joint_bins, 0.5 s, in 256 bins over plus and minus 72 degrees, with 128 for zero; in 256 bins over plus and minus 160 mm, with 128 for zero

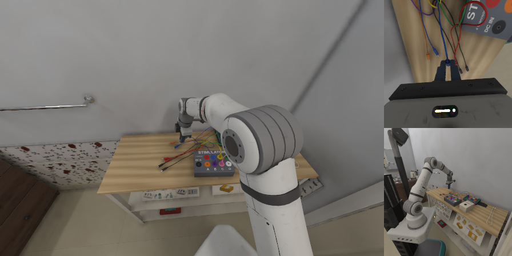R joints -67 35 84 10 56 88, 267 587 135, -10 14 -98, -45 -89 -8, 10. Torso joints 407. Base. Head 46 43. Camera -19 210 663, 51 52 -68, 72 -69 0

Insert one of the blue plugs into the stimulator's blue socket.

125 113 146 85 127 146 1 128 128 128 128 128 128
